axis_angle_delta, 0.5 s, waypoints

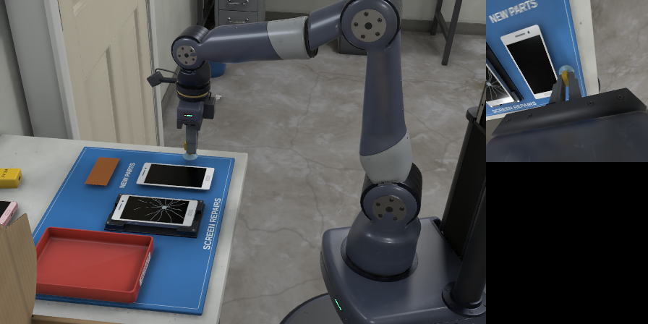R 435 -189 54, 4 -1 -100, -27 -96 0, 9. Base. Camera 545 863 751, -17 -80 -57, -98 19 2

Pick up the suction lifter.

position: 4.4 8.6 2.4; rotation: 0.24 0.86 -0.45 2.5; gripper: 0.0
